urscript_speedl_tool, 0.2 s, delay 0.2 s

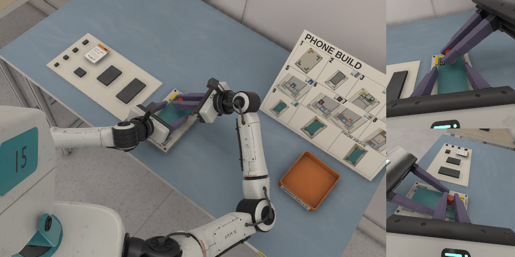R 30 993 672, -69 60 39, 49 0 87, 18. L 16 1025 650, 50 55 66, 80 1 -61, 75. Base. Camera 1061, 7 86 50, 100 -8 0

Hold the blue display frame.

speedl(in_tool([-0.027, -0.002, 0.022, 0.00, 0.00, 0.00]), a=5) # right
rq_move(255) # right
speedl(in_tool([0.000, 0.000, 0.000, 0.00, 0.00, 0.00]), a=5) # left
rq_move(111) # left
set_base([0.000, 0.000, 0.00])
